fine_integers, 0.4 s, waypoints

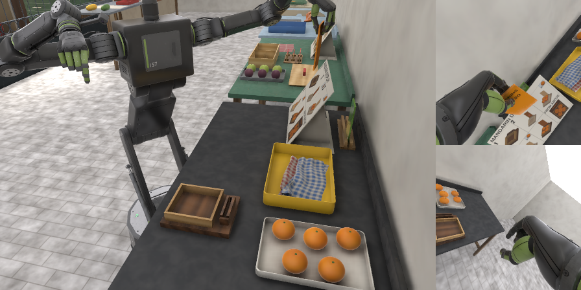R 388 -360 413, 31 -5 -95, 93 -17 32, 15, tips 15 26 124, 15 68 125, 7 43 75, -10 40 66, -22 39 59. L 478 479 448, 0 1 -100, -92 -39 -1, 1, tips 15 -39 124, 21 -56 125, 5 -54 125, -12 -51 122, -27 -51 109. Base. Camera 1339 -525 711, -73 46 -51, 54 84 -2
38842,-36002,41256,22117,18432,3076,1489,1504,2587,12435,1539,6836,12540,658,4317,7453,-963,4003,6624,-2159,3892,5937,47783,47908,44810,-26158,17263,25,114,1539,-3859,12413,2101,-5562,12541,453,-5384,12484,-1229,-5063,12156,-2736,-5112,10947,0,0,0

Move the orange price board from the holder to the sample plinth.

38865,-36031,41235,22112,18428,3096,1486,1496,2581,12432,1496,6772,12550,654,4326,7472,-968,4006,6627,-2141,3885,5938,47160,32824,42335,-24169,20712,-542,0,1611,-5241,11902,2037,-4598,12161,464,-5160,12375,-1234,-4876,12123,-2716,-5196,10946,5,22,-3
